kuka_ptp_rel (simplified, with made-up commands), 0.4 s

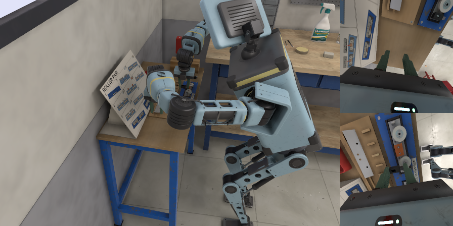R joints 142 38 -115 117 -83 81 -13, 449 -190 63, 0 -15 -99, -100 4 0, 36. L joints 132 33 -96 97 -81 89 -26, 528 143 112, 0 0 -100, -100 0 0, 37. Torso joints 339. Base. Camera 243 1217 951, 16 -78 -61, -98 -21 1

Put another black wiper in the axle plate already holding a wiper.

R: PTP_REL {A1 -0.86, A2 -9.95, A3 2.11, A4 -0.29, A5 1.79, A6 -1.30, A7 8.12}
R: GRIP(28.4)
